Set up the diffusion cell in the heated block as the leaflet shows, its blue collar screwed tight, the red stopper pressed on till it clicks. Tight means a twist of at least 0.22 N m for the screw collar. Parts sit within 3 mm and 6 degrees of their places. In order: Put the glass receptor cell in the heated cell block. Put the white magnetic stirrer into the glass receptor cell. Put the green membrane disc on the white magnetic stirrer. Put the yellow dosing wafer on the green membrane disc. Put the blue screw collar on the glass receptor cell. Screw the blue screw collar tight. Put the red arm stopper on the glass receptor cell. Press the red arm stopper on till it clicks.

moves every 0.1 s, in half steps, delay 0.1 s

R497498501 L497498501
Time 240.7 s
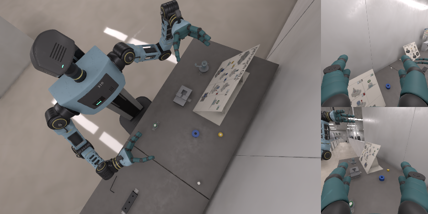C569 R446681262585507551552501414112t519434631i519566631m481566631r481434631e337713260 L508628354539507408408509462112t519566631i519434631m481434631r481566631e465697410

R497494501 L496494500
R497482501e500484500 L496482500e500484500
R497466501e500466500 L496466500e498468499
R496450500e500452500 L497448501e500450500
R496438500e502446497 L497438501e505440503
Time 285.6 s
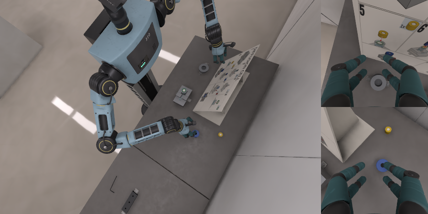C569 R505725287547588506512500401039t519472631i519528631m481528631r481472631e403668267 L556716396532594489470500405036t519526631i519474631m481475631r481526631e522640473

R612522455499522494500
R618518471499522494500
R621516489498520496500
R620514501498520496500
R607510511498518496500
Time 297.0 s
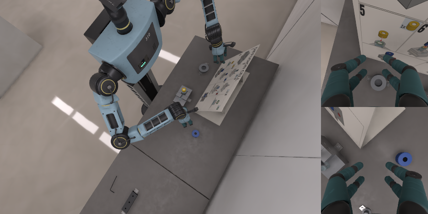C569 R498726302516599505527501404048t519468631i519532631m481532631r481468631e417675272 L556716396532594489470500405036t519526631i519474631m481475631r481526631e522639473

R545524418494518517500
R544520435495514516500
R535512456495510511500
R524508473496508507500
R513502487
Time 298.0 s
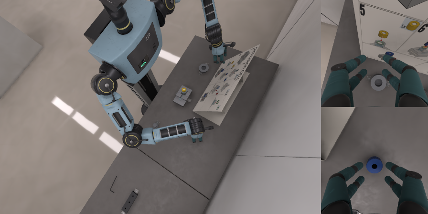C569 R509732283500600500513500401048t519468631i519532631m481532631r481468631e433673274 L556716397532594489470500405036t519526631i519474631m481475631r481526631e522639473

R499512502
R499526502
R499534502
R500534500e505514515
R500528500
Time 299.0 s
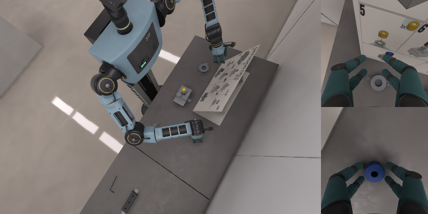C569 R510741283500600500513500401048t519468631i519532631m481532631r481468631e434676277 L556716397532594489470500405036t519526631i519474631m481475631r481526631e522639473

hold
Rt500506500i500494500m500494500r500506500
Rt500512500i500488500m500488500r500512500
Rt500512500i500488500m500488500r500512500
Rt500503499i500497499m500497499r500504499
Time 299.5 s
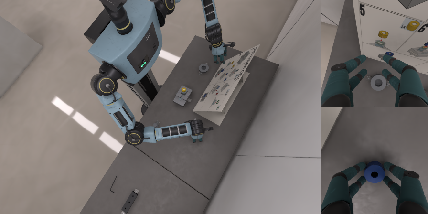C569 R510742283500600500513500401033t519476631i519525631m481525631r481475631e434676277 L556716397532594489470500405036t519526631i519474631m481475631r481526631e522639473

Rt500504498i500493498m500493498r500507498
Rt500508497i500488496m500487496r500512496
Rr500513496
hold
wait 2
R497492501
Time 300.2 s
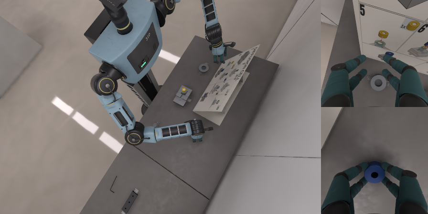C569 R510741283500600500513500401026t519479630i519522630m481522631r481478630e434676277 L556716396532594489470500405036t519526631i519474631m481475631r481526631e522639473

R497480501500496500500
R490448508500484500500
R480418516500470500500
R472402529500460500500
R468400539500454500500
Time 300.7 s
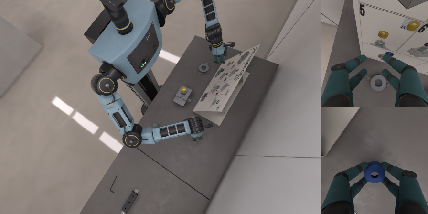C569 R508731285501600500524500403026t519479630i519522630m481522631r481478630e432674274 L556716396532594489470500405036t519526631i519474631m481475631r481526631e522639473

R465404551502454501500
R464410560501454503500e499486487
R464420572501454503500e509488494
R464430582501454503500e517476487
R465440592502454501500e529458481
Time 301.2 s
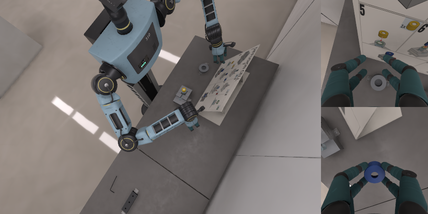C569 R501711298501600499557499418026t519479630i519522630m481522631r481478630e430669269 L556716396532594489470500405036t519526631i519474631m481475631r481526631e522639473

R466450597502454501500e541448481
R468462603501454503500e552450488
R470472607501456503500e563456502
R474482611502456504500e570470516
R480492613503454502500
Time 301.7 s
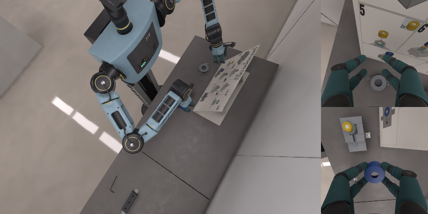C569 R494702320501600499582498442026t519479630i519522630m481522631r481478630e439659267 L556716396532594490470500405036t519526631i519474631m481475631r481526631e522639473

R489504614502454501500
R496512611502454501500e578492552
R503518596502460501500e569488551
R508518576503468499500
R509518553503478499500
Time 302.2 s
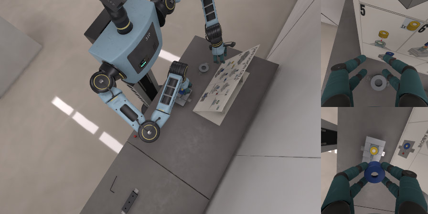C569 R493704344500600499596500473026t519479630i519522630m481522631r481478630e456657277 L556716397532594489470500405036t519526631i519474631m481475631r481526631e522639473

R507514533501484498500
R504508517
hold
hold
hold
R499520502502500501500
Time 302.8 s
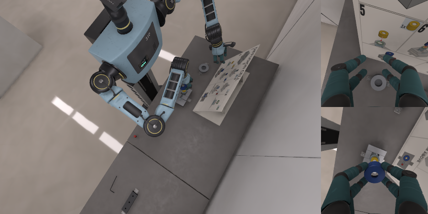C569 R495706351500600500598499482026t519479630i519522630m481522631r481478630e461657282 L556716397532594489470500405036t519526631i519474631m481475631r481526631e522639473

R501542506
R501556506
R500554504
R496546502
R496536500
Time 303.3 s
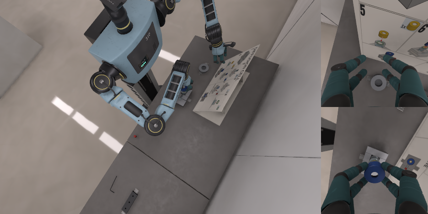C569 R496715352499600500598501482026t519479630i519522630m481522631r481478630e461660283 L556716397532594489470500405036t519526631i519474631m481475631r481526631e522639473

R496526500
R498518499
R498512499
R498508499
R498506499
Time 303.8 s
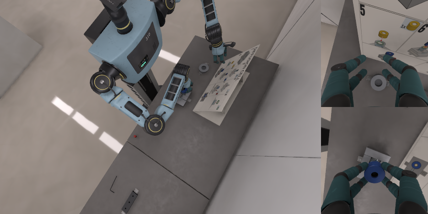C569 R495721352500600500598500482026t519479630i519522630m481522631r481478630e460662284 L556716397532594489470500405036t519526631i519474631m481475631r481526631e522639473

hold
hold
R498502499500542500500
R498502499500586500500e483530508
R497502501500616500500
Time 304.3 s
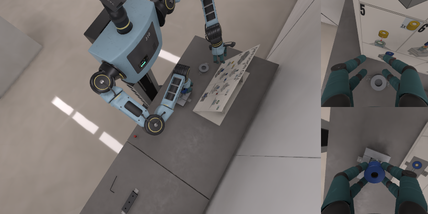C569 R496721352500600500597500476026t519479630i519521630m481522630r481479630e459663284 L556716397532594489470500405036t519526631i519474631m481475631r481526631e522639473

R496502500500624500500
R496502500500626500500
R498502499500626500500t500506499m501488496e474542519
R498502499500626500500
R497502501500626500500e482530517
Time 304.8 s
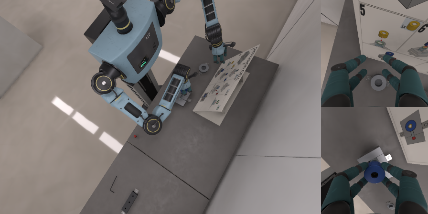C569 R496721352500600501538501408026t519479630i519521630m481522630r481479630e454671287 L556716397532594489470500405036t519526631i519474631m481475631r481526631e522639473

R496502500500626500500e491516511
R497502501500624500500e498504503
R498502499500624500500e501500503
R497502501499624502500e502500501
R497502501499626502500e502500501
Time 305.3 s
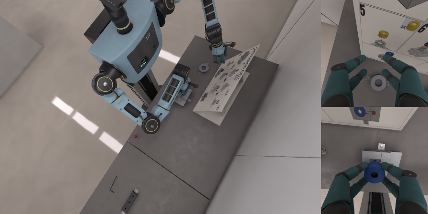C569 R496722352500600501445501416026t519479631i519521630m481522630r481479630e452675289 L556716397532594489470500405036t519526631i519474631m481475631r481526631e522640473

R497500501499626502500e502500501
R498500499500626500500e498504503
R498502499500624500500e499502502
R497502501500624500500e501498498
R497502501500624500500e499500502
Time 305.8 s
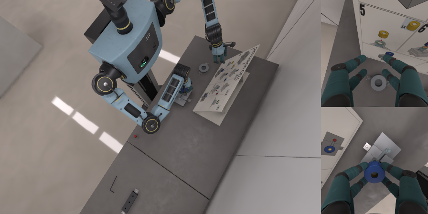C569 R496722352500600501400500499026t519479631i519521630m481522630r481479630e451675289 L556716397532594489470500405036t519526631i519474631m481475631r481526631e522640473

R497500501500624500500e500500500
R498500499502624501500e503498499
R498502499502624501500e500502500
R498502499502624501500e502500501
R497500501500624500500
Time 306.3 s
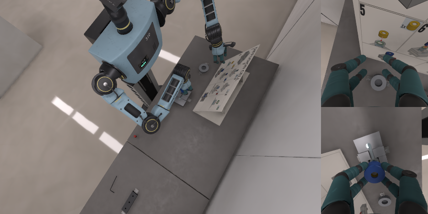C569 R496722351500600501443500582026t519479631i519521630m481522630r481479630e452675289 L556716397532594489470500405036t519526631i519474631m481475631r481526631e522640473

R497500501499616502500
R497502501500580500500
R498502499500540500500
hold
hold
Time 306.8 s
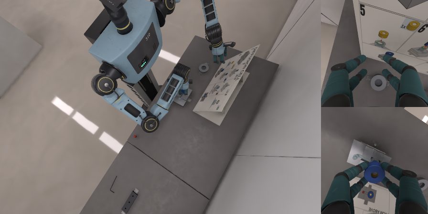C569 R495722352500600500513500599026t519479631i519521630m481522630r481478630e449678292 L556716397532594489470500405036t519526631i519474631m481475631r481526631e522640473

hold
Rt500503499i501495499m501494499r501506499
R497500501500494500500t500501500i500501500m500501500r500501500
R497500501500478500500t500498500i500502500m500502500r500498500
R498502499500456500500t500496500i500504500m500504500r500496500
R498502499501422498500
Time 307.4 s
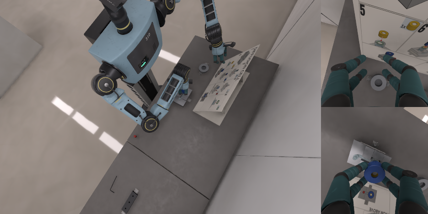C569 R495722352500600500511500599029t519478631i519523630m481523631r481477631e450678292 L556716397532594489470500405036t519526631i519474631m481475631r481526631e522640473

R498500499501392498500
R497498498501374498500t500498500m500501500
R497498498500368500500
R497498501500368500500r500499500
R497498501500368500500m500501500
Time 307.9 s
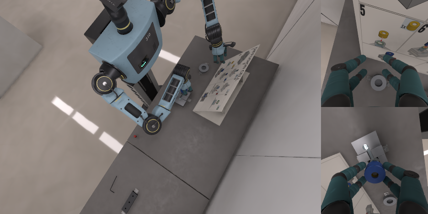C569 R495722351500600500436500577036t519474631i519526630m481526631r481474631e454671287 L556716397532594489470500405036t519526631i519474631m481475631r481526631e522640473

R497498501500370500500t499499500i500501500
R498498499500370500500
R498500499500368500500
R498500499500368500500
R497498498500368500500
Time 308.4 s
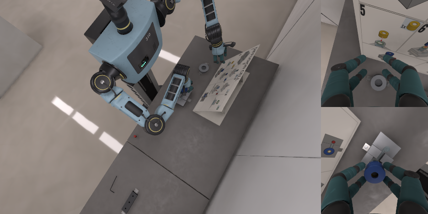C569 R496722352500600500401500484037t518473631i519527630m481527631r481473631e460662284 L556716397532594489470500405036t519526631i519474631m481475631r481526631e522640473

R497498498501368498500
R497498498503368499500
R498498499502368501500
R498498499500370500500
R497500501500370500500
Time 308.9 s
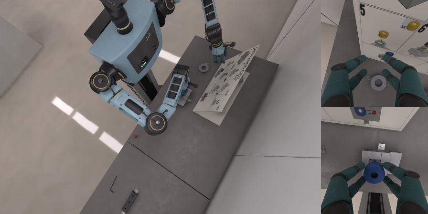C569 R495722351500600501464500407038t518473631i519527630m481527631r481473631e464653283 L556716397532594489470500405036t519526631i519474631m481475631r481526631e522640473

R497500501501368498500
R498500499501368498500
R497498498501368498500
R498498499500368500500
R497498501500368500500
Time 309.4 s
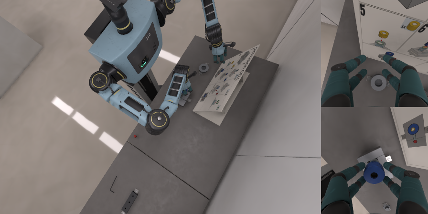C569 R496722352500600500562500422038t518473631i519527630m481527631r481473631e467646283 L556716397532594489470500405036t519526631i519474631m481475631r481526631e522640473

R497498501500368500500
R497498498500368500500
R498498499500368500500
R498500499500370500500
R497500501500376500500t500504500i500496500m500496500r500504500
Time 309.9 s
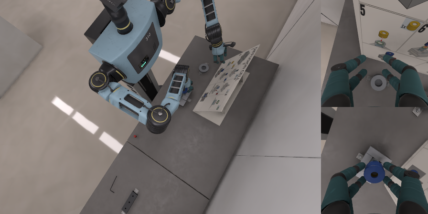C569 R495722351500600500599500514038t518473631i519527630m481527631r481473631e470639284 L556716397532594489470500405036t519526631i519474631m481475631r481526631e522640473

R498500499500416500500
R497498501500468500500t500505500r500504500
R498498499500536500500t500504500i500497500m500496500r500504500
R498500499500588500500t500499500i500496500m500501500r500499500
R497500498500618500500t500502500i500498500m500497500r500503500
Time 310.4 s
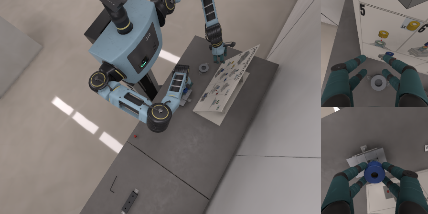C569 R496722352500600500581500559030t518477631i519524631m481524631r481477631e471637285 L556716397532594489470500405036t519526631i519474631m481475631r481526631e522640473

R496500500500628500500t500505498i500493498m500492498r500508498
R496500500500630500500t500509497i500489497m500487496r500513496
R497500501500632500500r500513496
R497500501500632500500
R497498501500632500500i500489497m500489497
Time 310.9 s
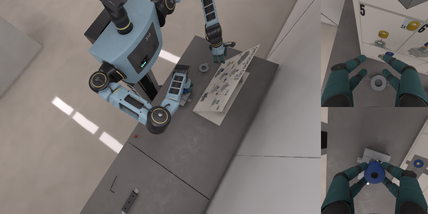C569 R495722352499600500594501466027t518479630i519522630m481522630r481479630e469642284 L556716397532594489470500405036t519526631i519474631m481475631r481526631e522640473

R496498500500630500500r500511497
R498498499500630500500
R497500501500630500500
R497500501500630500500
R496500500500630500500
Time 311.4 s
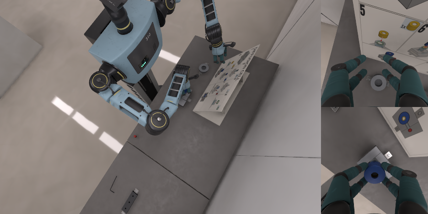C569 R496722352499600501520501402027t518479630i519522630m481522630r481479631e466649283 L556716397532594489470500405036t519526631i519474631m481475631r481526631e522640473

R498498499500632500500
R497498501500632500500
R497500501500630500500
R497500501500630500500
R497500501497630501500
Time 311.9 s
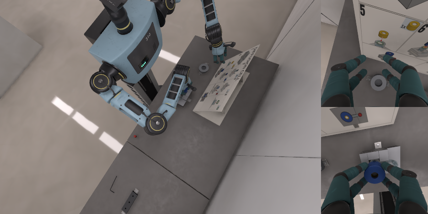C569 R495722352500600501426500433027t518479630i519522630m481522630r481479631e463656283 L556716397532594489470500405036t519526631i519474631m481475631r481526631e522640473

R497498501499632502500
R497498501500632500500e476542511
R497500498500630500500
R497500498500630500500
R497500501500630500500
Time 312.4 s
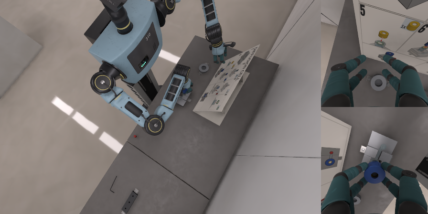C569 R496722352500600501404499529027t518479630i519522630m481522630r481479631e458665285 L556716397532594489470500405036t519526631i519474631m481475631r481526631e522639473

R497500501500630500500
R497498501499630502500
R497498501499630502500
R497498501498632499500
R496500500498624499500
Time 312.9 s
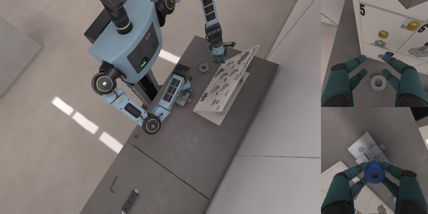C569 R496722352499600501475499597027t518479630i519522630m481522630r481479631e452674289 L556716397532594489470500405036t519526631i519474631m481475631r481526631e522639473

R496500500500586500500
hold
hold
Rt500503500i500493498m500493498r500507498
hold
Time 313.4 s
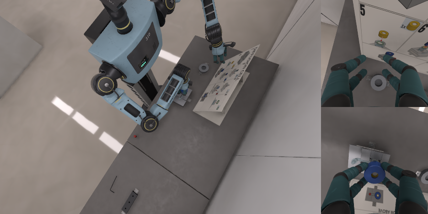C569 R495722352500600501533499595027t518479630i519522630m481522630r481479631e448679292 L556716397532594489470500405036t519526631i519474631m481475631r481526631e522639473

hold
R498498499t500504499
hold
R500496500
hold
hold
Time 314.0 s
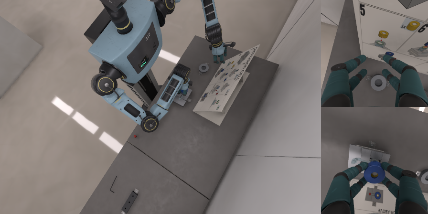C569 R496722352500600501532499595027t519478631i519522630m481522630r481478631e449679292 L556716397532594489470500405036t519526631i519474631m481475631r481526631e522639473

hold
Rt500503499i500494498m500495498r500506498
R498498499500496500500t500501500i500498500m500498500r500502500
R498498499500480500500t500499500i500501500m500501500r500499500
R497498498501456498500t500497500i500503500m500503500r500497500
R496500500501422498500t500496500i500503500m500503500r500497500
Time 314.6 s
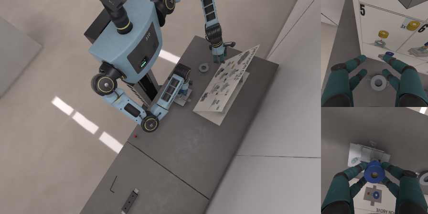C569 R496722352499600501525500597030t519477631i519523631m481523631r481477631e449678292 L556716397532594489470500405036t519526631i519474631m481475631r481526631e522639473

R496498500501394498500t500497500
R497500501500376500500
R498498499500370500500
R498500499500368500500
R498498499501368498500
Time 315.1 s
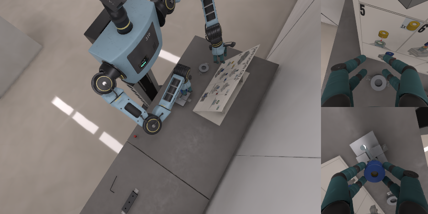C569 R496722352500600500442499582036t519474631i519526631m481525631r481474631e454671287 L556716397532594489470500405036t519526631i519474631m481475631r481526631e522639473

R498498499501368498500
R496498500500368500500
R496500500500368500500
R497500501500368500500
R498498499501368498500r500499500
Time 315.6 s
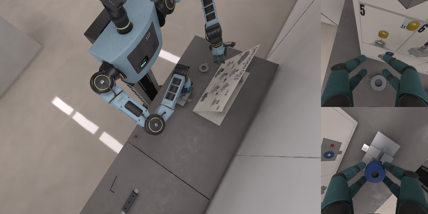C569 R496722352500600500400500491036t519474631i519526631m481525631r481474631e460662284 L556716397532594489470500405036t519526631i519474631m481475631r481526631e522639473

R498498499501368498500
R497498498501368498500
R497498498500368500500
R498498499500368500500
R498498499500368500500
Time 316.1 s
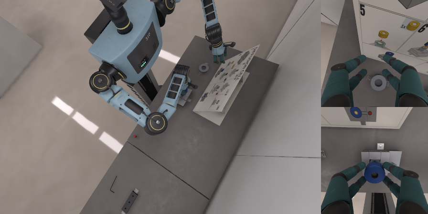C569 R496722351500600500457500410036t519474631i519526631m481526631r481474631e464654283 L556716397532594489470500405036t519526631i519474631m481475631r481526631e522639473

R497500501500368500500t500499500i500501500m500501500
R496500500500368500500
R498498499501368498500
R498498499503368499500m500501500
R498498499502368501500
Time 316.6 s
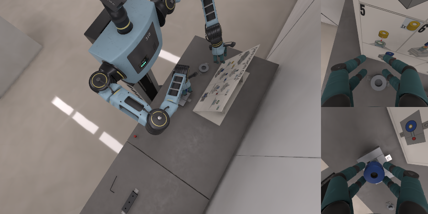C569 R496722352500600500556500417037t519473631i519527631m481526631r481473631e467646283 L556716397532594489470500405036t519526631i519474631m481475631r481526631e522639473

R497500501500368500500
R498500499500368500500r500499500
R497498501501366498500
R497498498500366500500
R496498500500376500500t500504500i500496500m500496500r500505500
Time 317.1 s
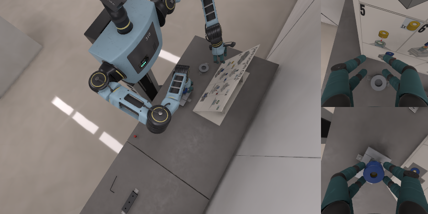C569 R496722352500600501600500507038t519473631i519527631m481527631r481473631e470640285 L556716397532594489470500405036t519526631i519474631m481475631r481526631e522639473

R497500498500416500500r500505500
R498500499500468500500t500505500i500496500m500496500r500505500
R498500499500534500500t500504500i500496500m500496500r500505500
R497500501500586500500t500499500i500501500m500496500r500499500
R497500501500616500500t500502499i500496499r500504499
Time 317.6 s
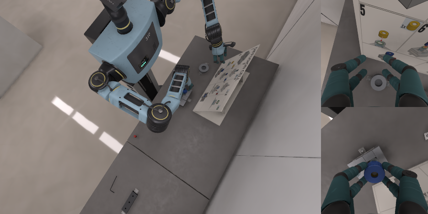C569 R496722351500600500592500539030t519477631i519523631m481523631r481477631e471637285 L556716397532594489470500405036t519526631i519474631m481475631r481526631e522639473

R498500499500626500500t500506499i500491498m500492498r500509498
R498500499500628500500t500510497i500487496m500488496r500514495
R497498501500628500500
R497500501500626500500t500507498
R497498501500626500500i500488496r500512496
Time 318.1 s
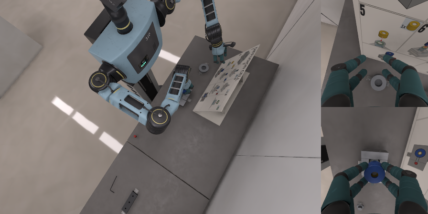C569 R496722352499600500583501445026t519479630i519522631m481521631r481479630e469643284 L556716397532594489470500405036t519526631i519474631m481475631r481526631e522639473

R496500500500628500500r500511497
R497498501500628500500
R497498501500628500500
R497498501500628500500
R496500500500628500500
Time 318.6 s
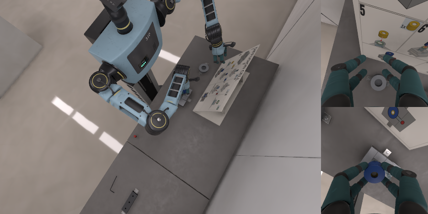C569 R496722352499600501498501400026t519479630i519522630m481521630r481479631e466649283 L556716397532594489470500405036t519526631i519474631m481475631r481526631e522639473

R498500499498626499500
R497500501500626500500
R497500501500626500500
R497498501500628500500e480542506
R498498499500628500500
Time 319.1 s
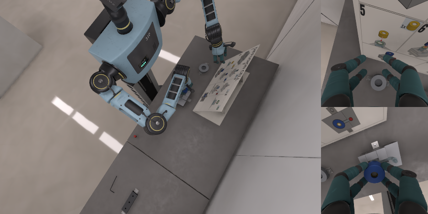C569 R496722352500600501415500447026t519479630i519522630m481521630r481479631e463656283 L556716397532594489470500405036t519526631i519474631m481475631r481526631e522639473

R498500499500628500500
R497500501500628500500
R497500501499626502500
R497500501500626500500
R497500501500628500500
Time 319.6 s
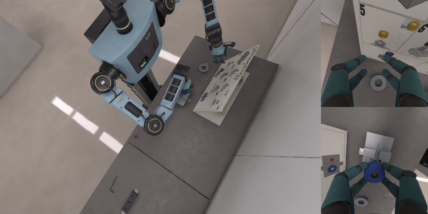C569 R496722352499600501410499543026t519479630i519521630m481521630r481479631e458665285 L556716397532594489470500405036t519526631i519474631m481475631r481526631e522639473

R497498501500628500500
R497498501500628500500
R497498501500626500500
R498500499500626500500
R498500499500620500500
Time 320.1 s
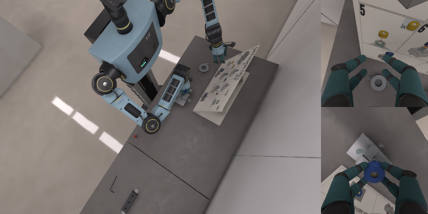C569 R496722352500600501488499599026t519479630i519521630m481521630r481479631e452674289 L556716397532594489470500405036t519526631i519474631m481475631r481526631e522639473

R497500501500584500500
hold
hold
hold
hold
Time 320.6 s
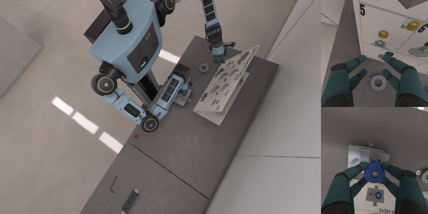C569 R496722352500600501534499594026t519479630i519521630m481521630r481479631e449679292 L556716397532594489470500405036t519526631i519474631m481475631r481526631e522639473

Rt500503499i500494498m500494498r500506498
R497498498500496500500t500499500i500499500m500501500r500501500
R497498498500480500500t500498500i500502500m500502500r500498500
R498498499500458500500t500496500i500504500m500504500r500496500
R498498499500426500500t500497500
R498498499501398498500
